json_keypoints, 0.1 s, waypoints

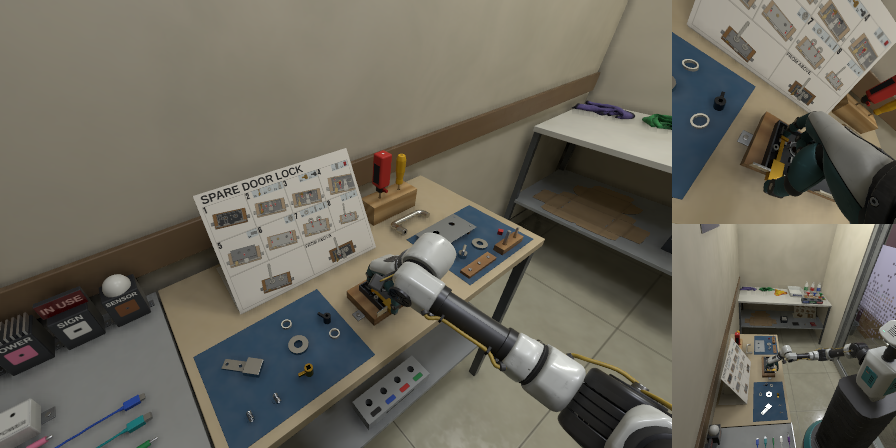R 489 -511 850, -1 1 -100, 94 -35 -2, 51, tips 16 1 124, 16 90 126, 6 45 62, -10 43 56, -22 42 51. Base. Camera 234 -66 1452, 52 -59 -61, -76 -65 -3
{"arm": {"points": [490.7, -512.2, 969.6, 455.6, -498.6, 850.2, 522.6, -523.3, 849.1], "thumb": [15.7, 0.8, 124.5], "index": [16.4, 89.6, 125.5], "middle": [6.0, 44.8, 62.3], "ring": [-10.1, 43.2, 55.6], "little": [-22.0, 42.1, 50.7]}, "base": [0.0, 0.0, 0.000]}

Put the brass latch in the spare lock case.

{"arm": {"points": [491.0, -512.9, 974.7, 453.8, -497.9, 855.3, 525.2, -525.0, 854.1], "thumb": [15.6, -1.0, 124.4], "index": [15.8, 94.5, 125.7], "middle": [6.0, 44.8, 62.2], "ring": [-10.4, 42.6, 55.7], "little": [-21.5, 41.6, 51.1]}, "base": [-0.2, -0.3, 0.000]}
